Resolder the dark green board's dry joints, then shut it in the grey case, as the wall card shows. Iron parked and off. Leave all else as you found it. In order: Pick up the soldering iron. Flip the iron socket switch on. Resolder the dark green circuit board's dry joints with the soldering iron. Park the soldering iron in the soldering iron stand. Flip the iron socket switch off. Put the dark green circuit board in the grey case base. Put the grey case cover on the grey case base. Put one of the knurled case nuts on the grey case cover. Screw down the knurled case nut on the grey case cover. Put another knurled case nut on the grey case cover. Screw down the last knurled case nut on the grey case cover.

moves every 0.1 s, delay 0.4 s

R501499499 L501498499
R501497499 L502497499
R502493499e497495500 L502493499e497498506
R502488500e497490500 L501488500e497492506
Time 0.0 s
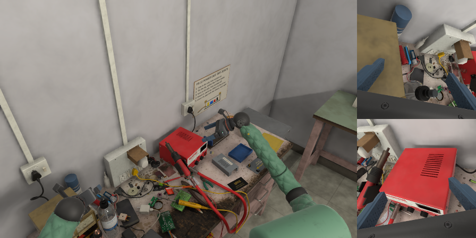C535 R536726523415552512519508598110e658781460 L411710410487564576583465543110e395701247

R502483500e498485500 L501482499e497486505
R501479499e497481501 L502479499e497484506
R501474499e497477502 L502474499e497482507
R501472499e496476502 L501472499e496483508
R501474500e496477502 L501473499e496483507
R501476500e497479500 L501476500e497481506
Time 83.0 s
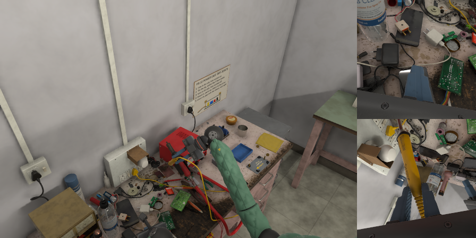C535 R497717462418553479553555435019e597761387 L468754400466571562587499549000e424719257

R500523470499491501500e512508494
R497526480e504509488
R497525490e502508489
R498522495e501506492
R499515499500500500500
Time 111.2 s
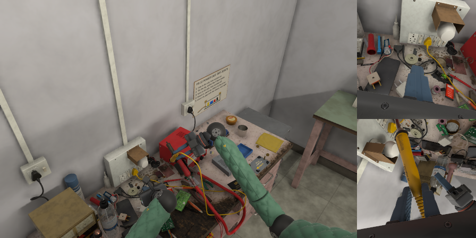C535 R498711465416550481546550427019e615757401 L463734437453553570583499556000e431720288

R492506501501502498500
R490510503501502498500
R490514505501502498500
R492518509501502498500
R495518513
R498519515499500501500
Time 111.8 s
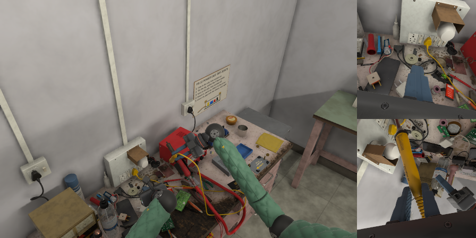C535 R496713466416552483545550426019e614757401 L463734437453553570583499556000e431720288

R500517515498499502500e494497500
R500515513498499501500e493497501
R499512510499499501500
R500510508
R500506505
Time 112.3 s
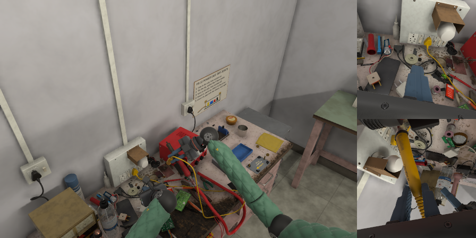C535 R492723471417553485545550426019e614757401 L463734437453553570583499556000e431720288

R500503503
hold
hold
hold
R501499500500500500512 L501501504502498499500
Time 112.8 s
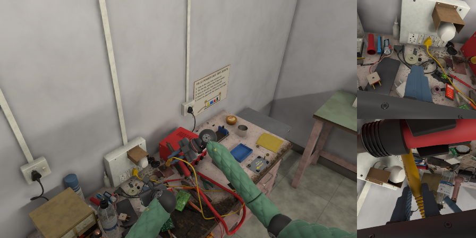C535 R491730477416552483546549425019e613756401 L463734437453553570583499556000e431720288

L502505510504495497500
L502510519507491493500
R502498500 L501513527510488491500
L501519534512484488500
R502498500 L502521538514482487500
R504496500 L502522539515481486500
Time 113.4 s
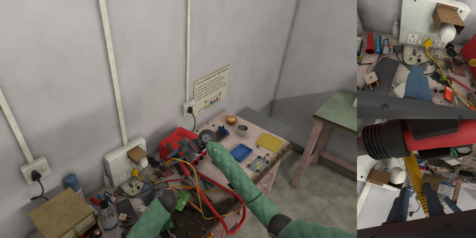C535 R490731477416552483546549426031e612756401 L463735439451552570581496559000e433722289

R508494500 L501522540516481486500
R513491502 L500522540515482487500
R518487503 L499523541513484489500
R524482504 L494524541510487491500
R527477504e508495508 L489525541507491494500
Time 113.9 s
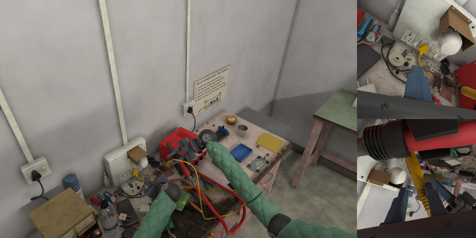C535 R491730477416552483546549425031e613756401 L463745457443549566557466575000e449736304

R530470504e508493510 L484523539504495497500
R529466503 L481519535
R526464503 L480513530501500500500
R521468502 L483508523
R514476501 L488503514
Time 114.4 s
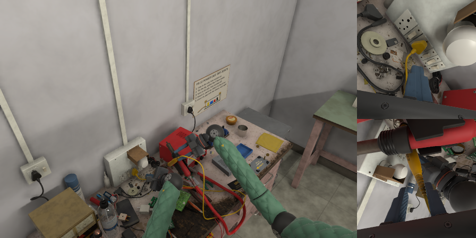C535 R502722479416552483545549425031e619755404 L459760480435548560528442576000e471742325

R509483500 L491500507
R504491499 L495499502
L498498500
hold
hold
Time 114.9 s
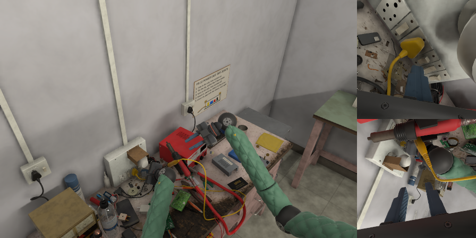C535 R513708481416552483545549425031e623752409 L452766493435547560527441576000e475738334

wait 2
R499498498 L499498498
R498498497 L498498498
hold
R499498498
hold
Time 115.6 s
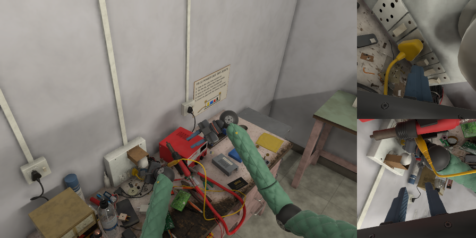C535 R515706482416552483545549425031e624751410 L451766494435547560527441576000e475737334

hold
L500497499
L499497501
L498497502
L497497502
L496498502
L496498502
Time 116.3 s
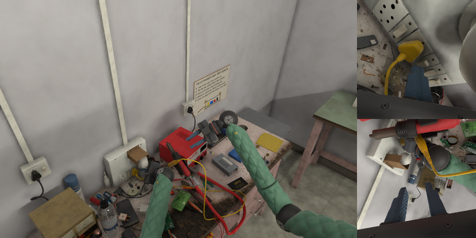C535 R514706481416552483545549425031e624751410 L450766494435547560527441576000e475737334

L497498501
L501498497
hold
L500499498
hold
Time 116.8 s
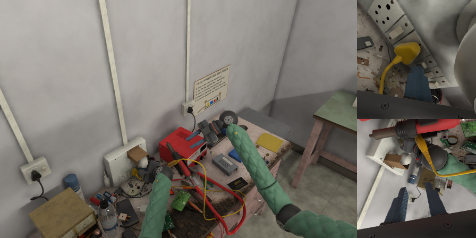C535 R514706481416552483545549425031e624751410 L449766496435547560527441576000e475736336

hold
hold
L503498495
L506498492
L510497488
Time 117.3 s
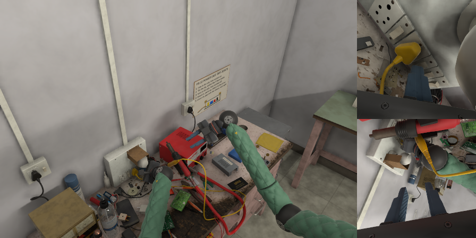C535 R514706481416552483545549425031e624751410 L449766495435547560527441576000e475736336

L514495484
L517493477
L518488471
L518481467
L518476464
L515476467
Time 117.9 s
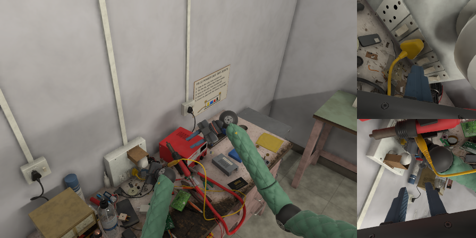C535 R514706481416552483545549425031e624751410 L453765491435547560527441576000e474739332

L511481475500499500500
L506488486
L501495495
hold
hold
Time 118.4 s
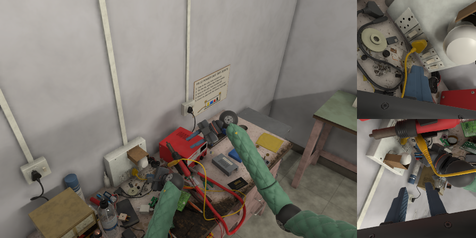C535 R514706481416552483545549425031e624751410 L462756475436547560528441576000e468745320

L502498493499502501540
L506498486497506502540
L509499476494510503540
L513499468492514504540
L517500458489517506536
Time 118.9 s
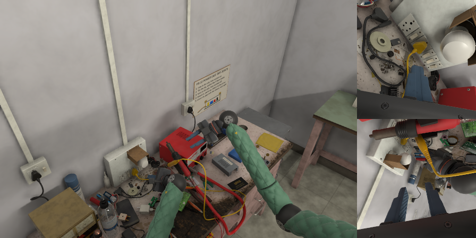C535 R514706481416552483545549425031e624751410 L464754471435547560527441576000e467745317

L520499453488520507500
L521499450487521507500
L520500450486521506500
L521501449486522507500
L521500450487522507500
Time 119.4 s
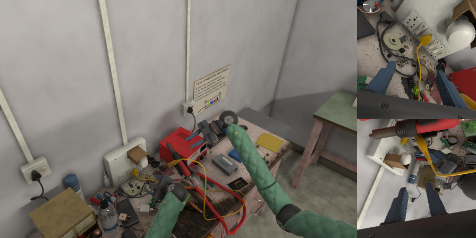C535 R514706481416552483545549425031e624751410 L469754458444551566545453575076e457745305

L522500448486522507500
L522500449486521507500
L520500455487519506500
L517500461489517505500
L512500472492512503500
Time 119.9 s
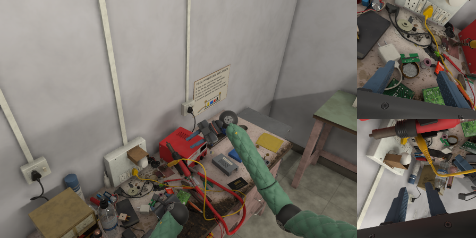C535 R514706481416552483545549425031e624751410 L480754432463561570577477560076e440736284

L508500481495508502500
L505499490497504501500
hold
hold
hold
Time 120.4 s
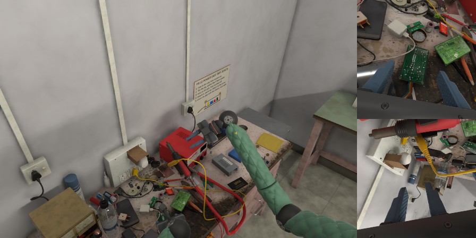C535 R514706481416552483545549425031e624751410 L489755411478571566593496536076e430725272

hold
hold
L502499501
hold
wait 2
L501502501
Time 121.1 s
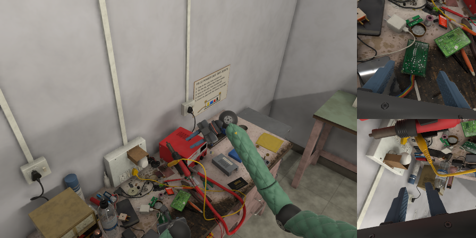C535 R514706481416552483546549426031e623751410 L490755408479573565594497533076e429724271

L500506502
L499512505
L499516507
L499520509
L498521509
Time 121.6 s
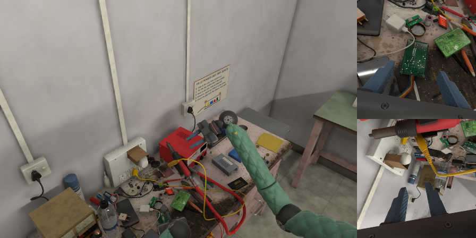C535 R514706481416552483546549426031e624751410 L490757409479573565594497533076e429725271

L498519508
L499514506
L499510505
L499507504
L500505503
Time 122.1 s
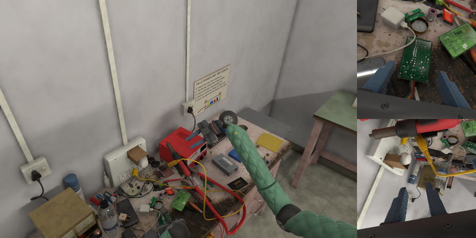C535 R514706481416552483546549425031e623751410 L489766414479573565594497533076e431728272

L500503502
hold
hold
hold
R501498499500500500540 L501498499500500499479
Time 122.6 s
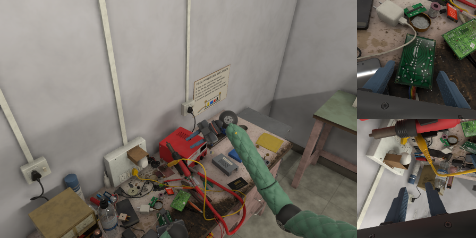C535 R514706481416552483546549425031e624751410 L488771416479573565594497533076e433730274

R501499499500500500540
R501499499500500500540
R501499499500500500540
R501498500500500500527
L501499499500500501492
hold
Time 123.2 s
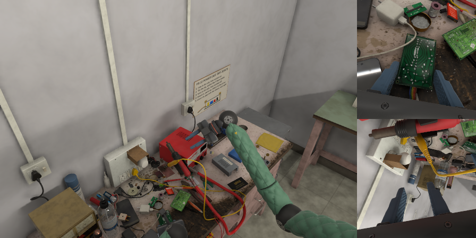C535 R514706481416552483546549425048e624751410 L488771416480573565594496533061e433730273

hold
hold
hold
hold
hold
R502498498501500501500
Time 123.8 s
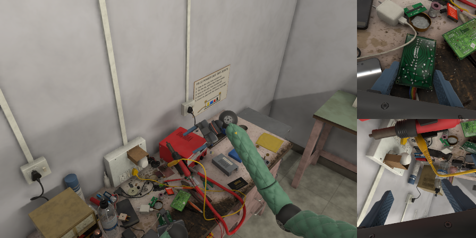C535 R514706481416552483546549425086e624751410 L488771416479573565594497533061e433730273

R503497496502499502500 L501498498
R505495494504498504500 L504497495
R507493491506497506500 L507496491
R509491487508496508500 L510493488
R511489485509495509500 L512488484
R512489484510495510500 L514480483500500499500
R512489483510495510500 L514472484501500497500
R512489483511494510500e502512487 L513465487502499493500
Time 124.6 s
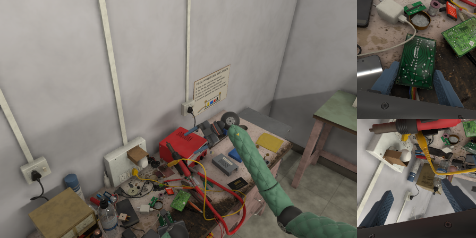C535 R515705479414549483545555429086e625753408 L489771414479573565594497533061e433730273

R512489484511494510500 L511460492504499488500
R510490482510494510500 L512457498507500482500
R510491480510495511500 L513456503510500476500
R507493478511495511500 L513459506511500473500e500503484
R504496474511494510500 L513458508512500471500
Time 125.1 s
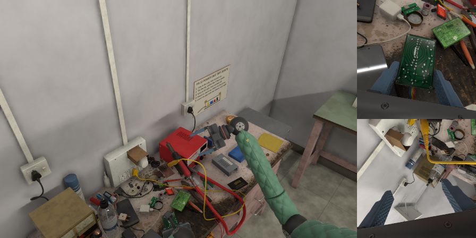C535 R521699470408535483539576447086e630761401 L496758406484573566594490534061e430727268

R501497472510494510500 L513457508512500470500
R499500470510494510500e494515477 L512457508512500470500
R498501469510494510500 L511457507512500470500
R497501468510495510500 L511458507512499471500
R497501467510495511500 L511456507512499470500
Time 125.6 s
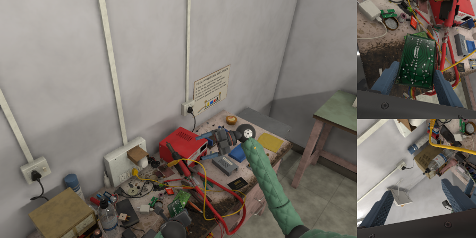C535 R525696458405522479528590467086e632768392 L503736409515560578578444528061e429727260

R498501467511494511500 L512456507512500470500e517524500
R499501471510495510500 L510459507511500473500
R499501473509495508500e493509480 L509463506510499475500
R500500479507496506500e494506485 L507471504508499480500
R500500486504497505500 L505480503506500487500
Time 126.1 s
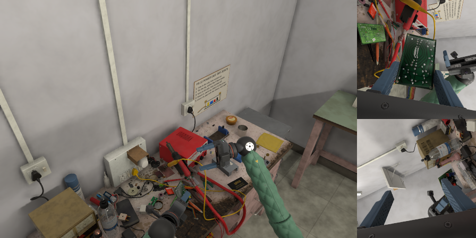C535 R523697444404510474514598485086e631775381 L508716412537531587541410515061e432733256

R501500492502498503500 L504488502504500492500
R501499497 L503494501
L502498500
hold
hold
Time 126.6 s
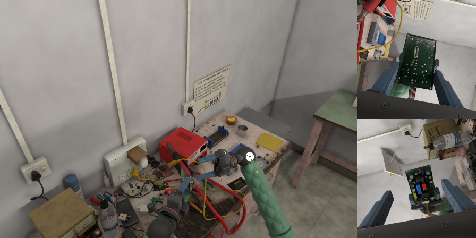C535 R522698431406501467501600499086e629779371 L511700415543501590503400500061e441744257

hold
hold
R503499500 L503498499
R504499500 L504498500
hold
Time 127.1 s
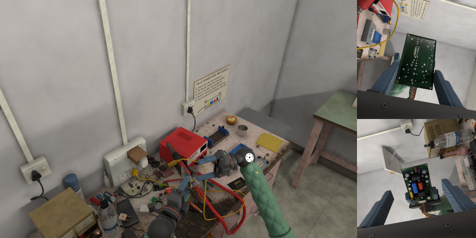C535 R521698431406501466501600500086e629779371 L511699415543499590500400499061e443745258

L502499500
hold
hold
hold
hold
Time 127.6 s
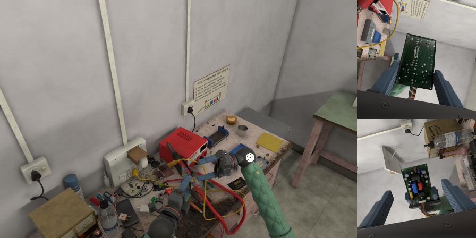C535 R522698431406501466501600500086e629779371 L512698415543499590500400499061e443746258

hold
R498498499
R493499497
R486499494500500501500
R480499492
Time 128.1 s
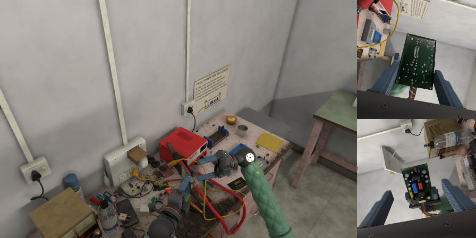C535 R522698431406501466501600500086e629779371 L511699415543499590500400499061e443746258

R477499491501500502500e481499496
R477499490e480499495
R481499491
R486498494
R492498497
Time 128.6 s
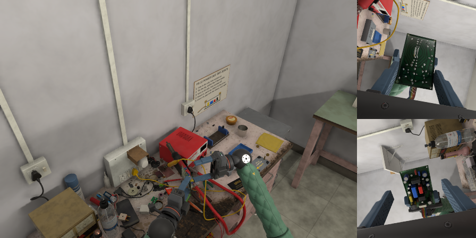C535 R516699429406500466500600500086e626779370 L511699415543499590500400499061e443746258

R496499498
hold
R501499499
hold
hold
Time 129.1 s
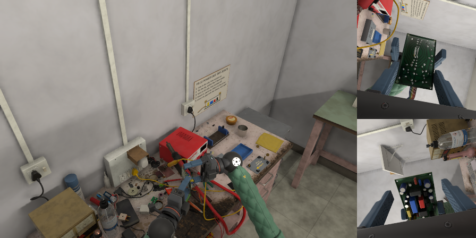C535 R507699425406499466499600501086e620779368 L511699415543499590500400499061e443746258

R502499500499500500469
R502498499
hold
hold
hold
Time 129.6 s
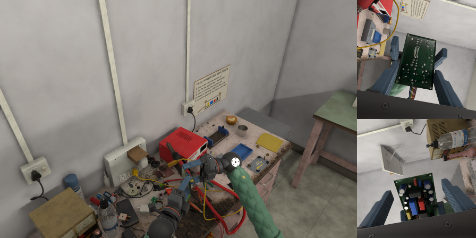C535 R506699425406499466499600500086e619779368 L511699415543499590500400499061e443746258

hold
hold
R502499500500500500493 L502498499500500500523
hold
hold
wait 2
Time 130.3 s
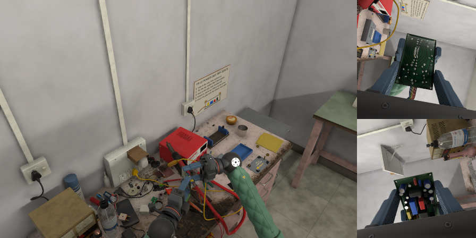C535 R506699425406499466499600500061e619779368 L511699415543499590500400499061e443746258

L502499500
hold
hold
L501499498
L500499497
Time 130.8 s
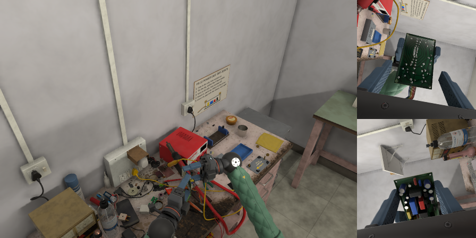C535 R506699425406499466499600500061e619779368 L511698415543499590500400499084e443746258

L498498492
L494498484
R501498499 L489499478499500503500
L485499474499501506500
L481500476498502511500e466451472
R502499501 L478502481496503516500e462440478
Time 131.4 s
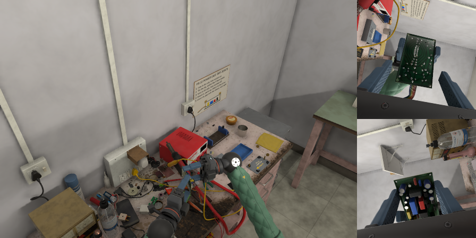C535 R506699425406499466499600500061e619779368 L511699413543499590500400499084e442745256

R503501502499501498500 L476503487495504521500e462433485
R504503503499503495500 L474502491494504524500e467435490
R506504505498505492500 L472502491494505526500e475443493
R508507507497507489500 L472502491494505526500
R509509508496509486500 L472503492494505526500
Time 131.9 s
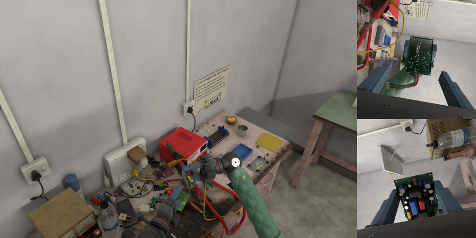C535 R506699425406499466499600500061e619779368 L501699402545508589515401502084e429727242

R509510510496510484500 L472502492494505526500
R510511510495510482500e509493517 L470502492494504526500
R511512510495510482500 L470502492494504526500
R511511510495510483500 L471502492493504526500
R512511510496510482500 L470501492493504527500
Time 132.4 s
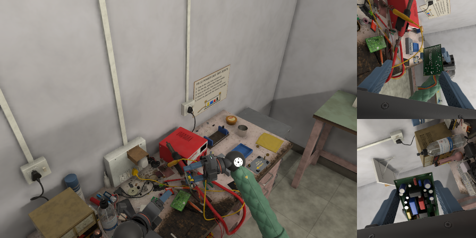C535 R509702428404513476515599495061e625778372 L486702397541537583557418508084e417700237

R512512510496510482500 L469500492494504527500
R512512510495510483500 L469501492494504526500
R511510509495510484500 L471500493494504524500
R511509508496509485500 L474500494495504522500
R509506506497507488500e496491513 L480499495496503517500
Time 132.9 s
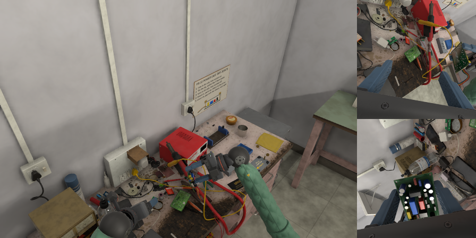C535 R513709433410542491543588481061e630775380 L469703393524561575589455509084e414688235

R507504503498504492500e495494508 L487499496497502512500
R504502501499502495500 L493498497498501507500
R503500501
hold
hold
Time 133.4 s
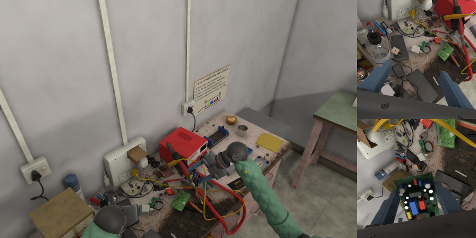C535 R519715438425566501562571465061e632770389 L454704390500573568600496504084e412682235

hold
hold
hold
B500498500
B501493500
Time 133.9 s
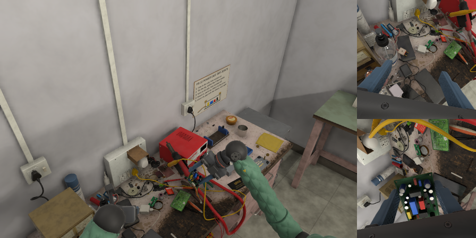C535 R519716439427568501564569464061e632769390 L452704389497574567600500504084e412681235

B501485501
B502476501
B503468501
B504461501
B504454502
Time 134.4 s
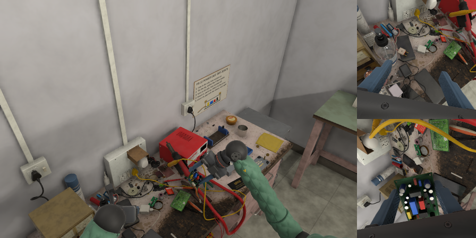C535 R520716439427568501564569465061e634769392 L454704390498574567600500504084e415681238

B504447502
B505441502
B506438501
B506433502
B506430502
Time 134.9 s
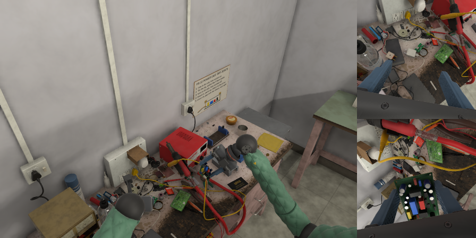C535 R533716450427568501564569465061e647769401 L467704400497574567600500504084e427682247

B506428502
B506425502
B506427502
B507426502
B507428502
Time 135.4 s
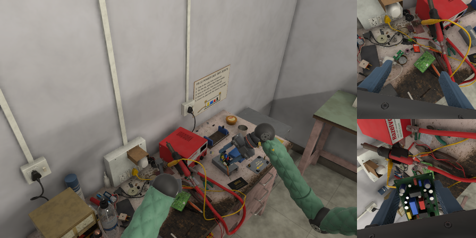C535 R558716470427568500564569465061e672769422 L492704420497574567600500505084e454681265

B506431502
B506435502
B505440502
B505446502
B504453501
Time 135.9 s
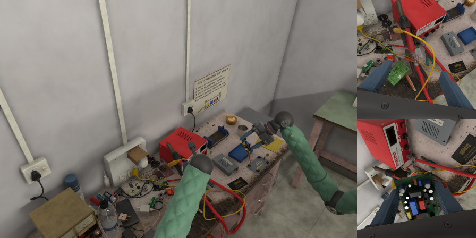C535 R587716493427568500564569466061e700769446 L521704442496574567600500506084e484681287

B503460501
B503467501
B503474501
B501483501
B500492500
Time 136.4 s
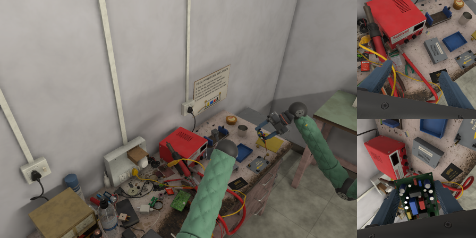C535 R611716512427568499564569466061e726769468 L546704461496574567600500507084e511681307

hold
hold
hold
hold
hold
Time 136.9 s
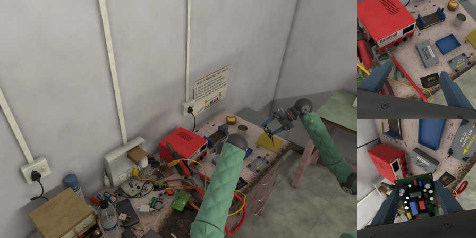C535 R619716518427568499564569466061e732769473 L553704467495574567600500507084e517681311

hold
hold
hold
hold
hold
